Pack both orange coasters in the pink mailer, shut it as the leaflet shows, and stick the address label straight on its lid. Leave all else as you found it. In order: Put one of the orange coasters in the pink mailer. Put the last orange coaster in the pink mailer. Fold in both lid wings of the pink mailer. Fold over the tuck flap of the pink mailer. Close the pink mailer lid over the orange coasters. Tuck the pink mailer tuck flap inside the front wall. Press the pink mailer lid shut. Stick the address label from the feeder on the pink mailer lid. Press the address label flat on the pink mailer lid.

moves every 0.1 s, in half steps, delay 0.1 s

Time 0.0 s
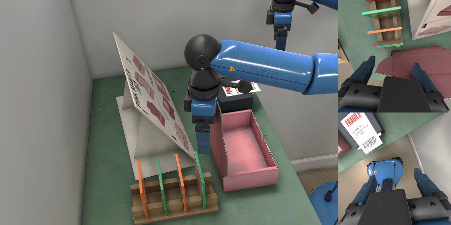C540 R574659515500600500519500598094e650623503 L507655412500600500519500598094e586608402

hold
B502501500
B507504500
B515508500
B521511500
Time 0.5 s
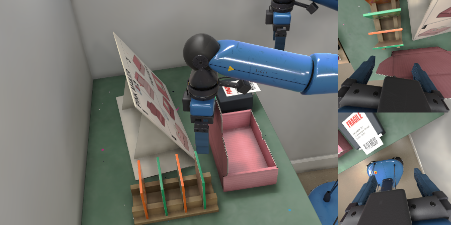C540 R573658514500600500519500598094e649623502 L506654411500600500519500598094e584608402

B526514500
B529516500
B531516500
B530515500
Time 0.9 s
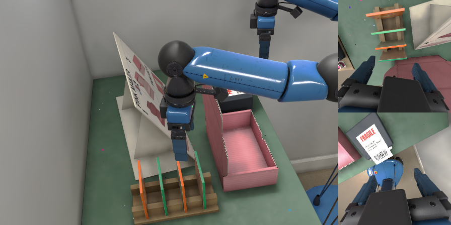C540 R559659510500600500519500598094e637623498 L492655407500600500519500598094e572608398

B527514500
B522512500
B516509500
B510506500
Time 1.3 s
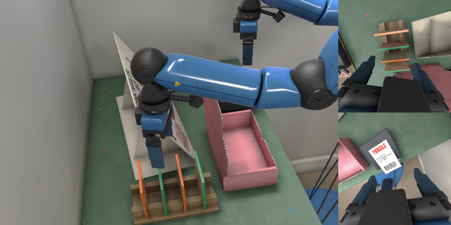C540 R547659506500600500519500598094e624623495 L480655404500600500519500598094e559608394

hold
hold
hold
hold
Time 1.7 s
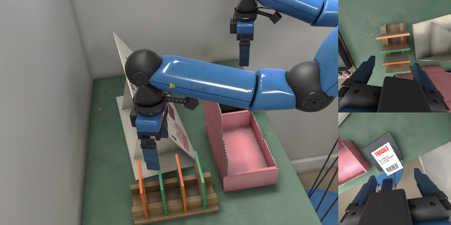C540 R546658506500600500519500598094e621623494 L479655403500600500519500598094e557608393

hold
hold
hold
hold
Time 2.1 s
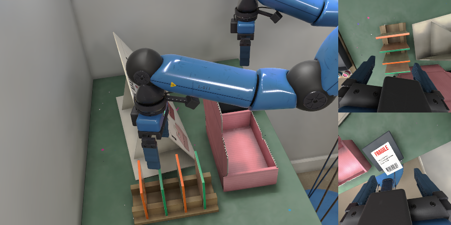C540 R545659506500600500519500598094e621623494 L478655403500600500519500598094e557608393

L502498501
hold
L502500501500504500460
L502502499503518503460
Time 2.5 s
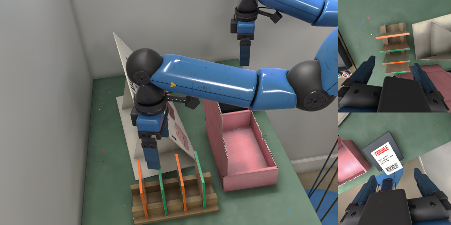C540 R546659506500600500519500598094e621623494 L479655403500600500520500598094e557608393

L504502499505532506460
L509504498507536506500
L511506497507536506460
L513506498507536506469
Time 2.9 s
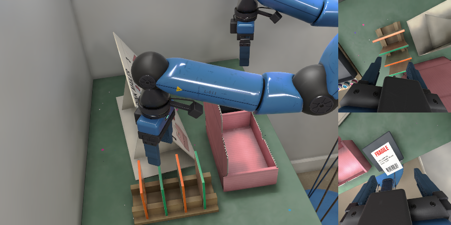C540 R545659506500600500519500598094e621623494 L480656403496600505545497589049e561610391

L515508498505536506500
L513508498505536506500
L513508498505536506500
L513508498507536506500
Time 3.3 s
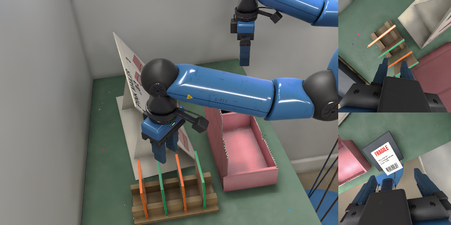C540 R546659506500600500519500598094e621623494 L483657402494599510565496576033e564612390

L513508499507536504500
L513510498505536506500
L515510498505536506500
L515510500507534506500
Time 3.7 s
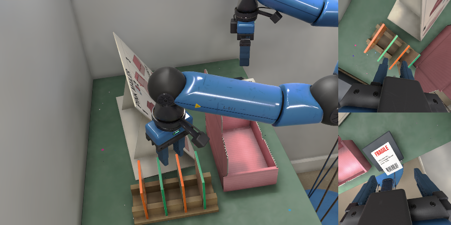C540 R545659506500600500519500598094e621623494 L486660402494598516586497551033e568615388

L515512500507534506500
L513512499505536506500
L510514501505536504500
L510518503507536504500
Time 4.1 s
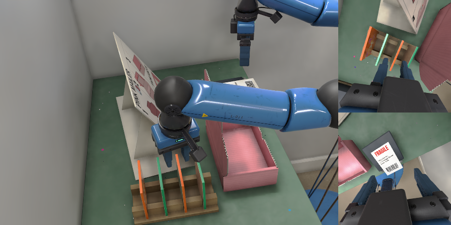C540 R546659506500600500519500598094e621623494 L489662402495598522596498530033e571616387

L507516504507532506500
L504508501
L500502500500504500500
hold
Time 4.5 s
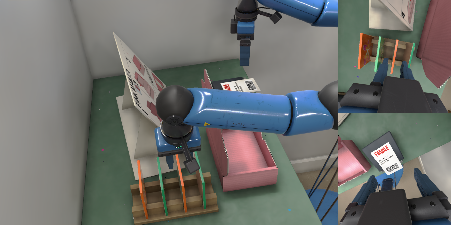C540 R545659506500600500519500598094e621623494 L490665402497597526599500512033e571616387

hold
L500522506
L499546510
L499552512
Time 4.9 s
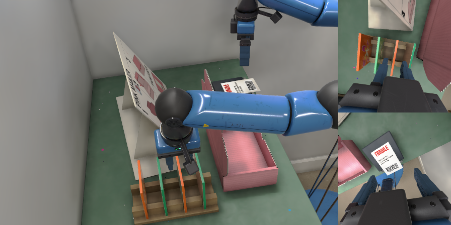C540 R545659506500600500519500598094e621623494 L490668403497597526599500512033e571616387

L499546512
L499536510
L500526506
L499514504
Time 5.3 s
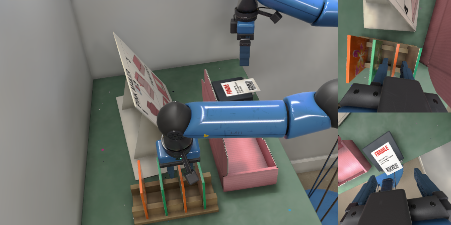C540 R545659506500600500519500598094e621623494 L489678405497597526599500512033e571616388

hold
hold
L502500499500498500467
hold
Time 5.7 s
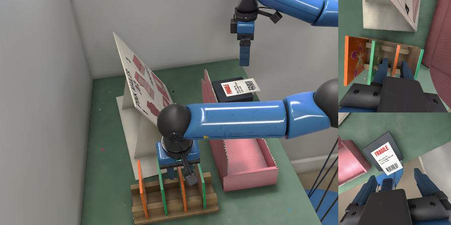C540 R545659506500600500519500598094e621623494 L489679406497597526599500512033e570615388

hold
hold
hold
hold
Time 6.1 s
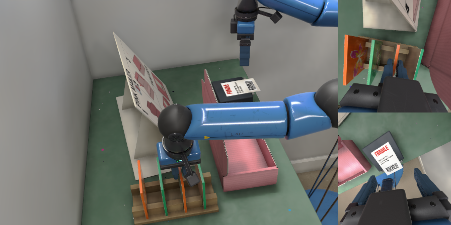C540 R545659506500600500519500598094e621623494 L489679406497597526599500513010e571616388

L500496500
L500480500
L500462500
L500454500
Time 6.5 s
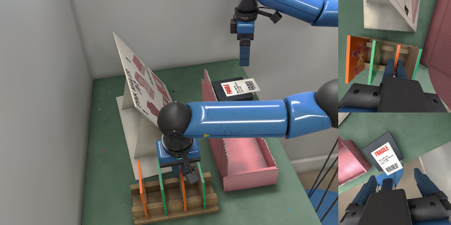C540 R545659506500600500519500598094e621623494 L489676406497597526599500513009e571616388

L500456500
L500472500
hold
L500498500
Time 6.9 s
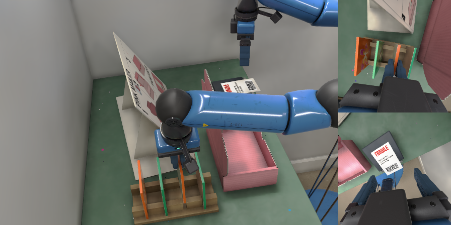C540 R546659506500600500519500598094e621623494 L489669406497597525599500513009e571616388

hold
L501498498500498500500
L507496481500486500500
L515492463500474500500
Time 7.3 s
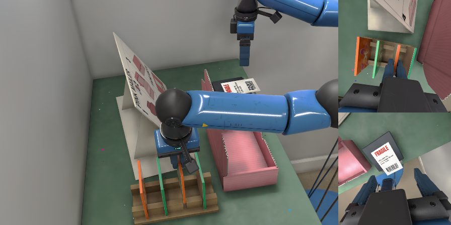C540 R545659506500600500519500598094e621623494 L489669405496597525599500515009e571616388

L520490454500468500500
L523492450500464500500
L525492449498462501500
L527490449498462501500
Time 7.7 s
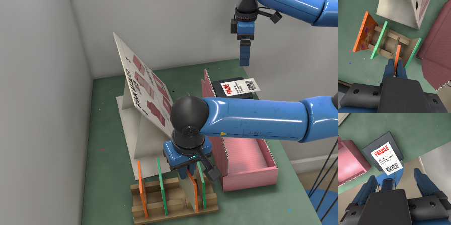C540 R545659506500600500519500598094e621623494 L494667393489597523590501543009e580619385

L533490451498464499500
L539490453498464499500
L543490458498462499500
L547490466498462499500
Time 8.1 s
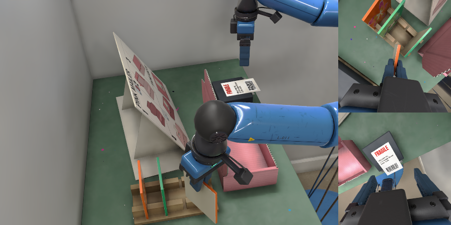C540 R545659506500600500519500598094e621623494 L501665384483597518577501564009e588621384

L555490474498464499500
L563488485500464500500
L569488499502464501500
L574488511504464501500
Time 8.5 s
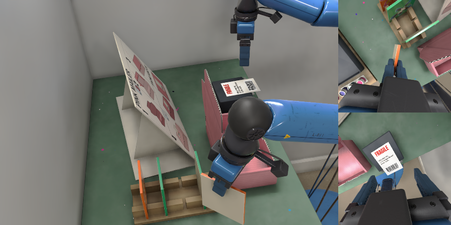C540 R545659506500600500519500598094e621623494 L514663379479597512555502583009e601623385

L575488522508464500500
L573488529510464501500
L566488540515466500500
L557490548519468499500
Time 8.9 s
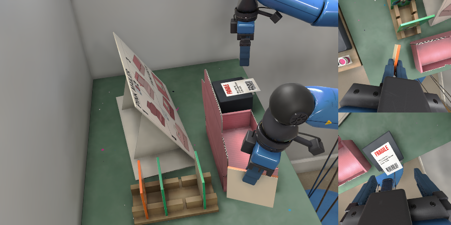C540 R546659506500600500519500598094e621623494 L530660384474596512530496595009e620622389

L542494558523472498500
L527496566525476499500
L511498572530478498500
L499502577534480497500
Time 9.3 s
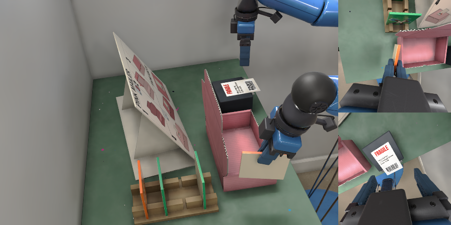C540 R546659506500600500519500598094e621623494 L538659397472593523509479597009e632620388

L488510578534482497500
L481518580534486497500
L477526581535488500500
L474538578535488500500
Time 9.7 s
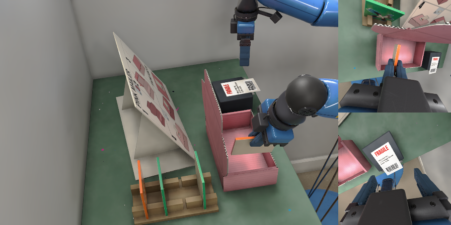C540 R545659506500600500519500598094e621623494 L536662415470586542496455589009e633620385

L475556572536490498500
L478570569535494500500
L480568569535498502500
L482558570532500503500
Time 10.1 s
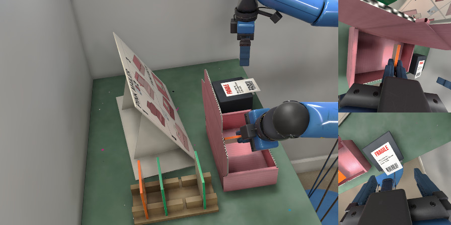C540 R545659506500600500519500598094e621623494 L531675431467572561490433574009e629621384

L486546569531502507500
L491540562527502508500
L494532536515502504500
L497526510
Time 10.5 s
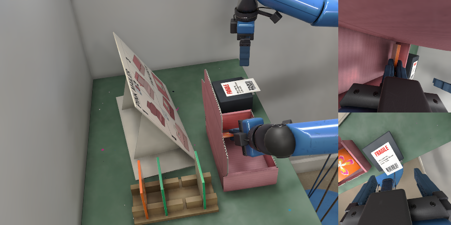C540 R545659506500600500519500598094e621623494 L528686445466556575493419558009e621622383

L500518500
L498512499
hold
L500502500
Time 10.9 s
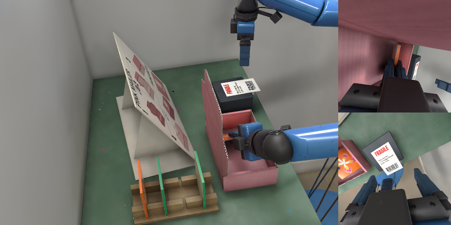C540 R546659506500600500519500598094e621623494 L528689445466555576494418557009e619623384

hold
hold
L500502500500500500540
L499504498500498500540
L501500484498498499540
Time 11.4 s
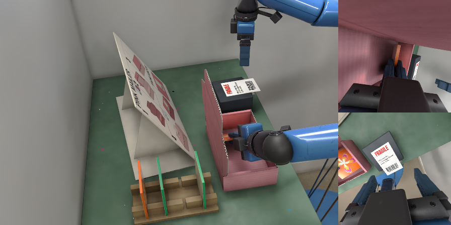C540 R546659506500600500519500598094e621623494 L528689445466555576494418557009e618623384

L503490470498500499540
L504470464494500500540
L507452462488500499540
L509436461486500498530
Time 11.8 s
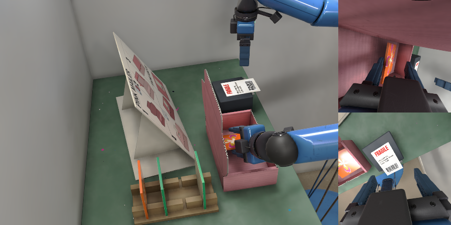C540 R545659506500600500519500598094e621623494 L529685439465558574493420560061e622622384

L510430457484502499500
L508444442482512505500
L507462425483524508460
L503474411487528509460
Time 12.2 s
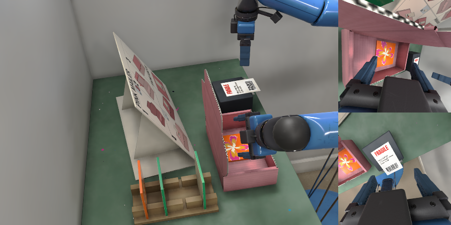C540 R546659506500600500519500598094e621623494 L531671425470567568501429571084e628621387

L497480403487526511460
L494484398487526511500
L490486397487526509460
L481488399487526509466
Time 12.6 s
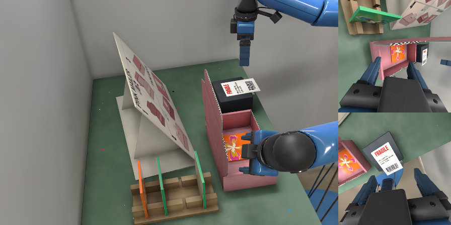C540 R545659506500600500519500598094e621623494 L530668406477571567519436574059e622622391

L474488403487526509500
L460488416485528510500
L445488432485530510500
L434488456485532510500
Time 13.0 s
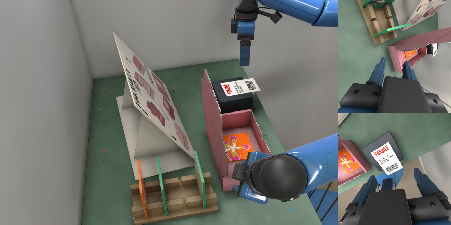C540 R546659506500600500519500598094e621623494 L521665384485576563541447574034e601623383

L425488478482532512500
L421490498482530512500
L418490512484530512500
L417492522484530512500
